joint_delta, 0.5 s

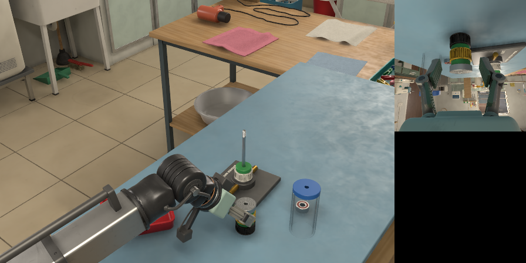R joints 14 100 122 122 5 -60 -7, 866 -193 73, 64 -9 -76, 14 99 0, 66. Torso joints 449. Base. Camera 219 -646 788, 64 55 -54, 63 -77 -4

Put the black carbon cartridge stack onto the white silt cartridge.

R497455511511500544499500 B500500500
